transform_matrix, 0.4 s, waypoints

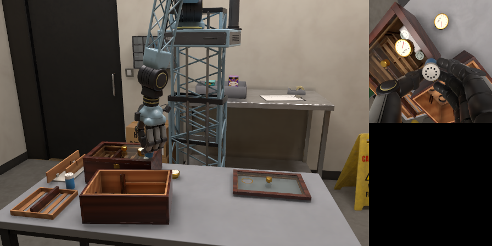R 559 10 985, -9 -17 -98, 43 88 -19, 22, tips 0 -23 175, 30 21 178, 0 23 178, -30 19 177. Base. Camera 1521 530 1394, -90 -34 -28, -35 94 0
matrix: -0.896 0.435 -0.093 0.559 0.444 0.879 -0.171 0.010 0.007 -0.195 -0.981 0.985; gripper: 0.022; thumb: 0.000 -0.023 0.175; index: 0.030 0.021 0.178; middle: 0.000 0.023 0.178; ring: -0.030 0.019 0.177
base: 0.000 0.000 0.000

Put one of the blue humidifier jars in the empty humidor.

matrix: -0.896 0.436 -0.084 0.680 0.444 0.879 -0.174 -0.063 -0.002 -0.193 -0.981 0.979; gripper: 0.007; thumb: 0.000 -0.019 0.174; index: 0.030 0.017 0.177; middle: 0.000 0.018 0.177
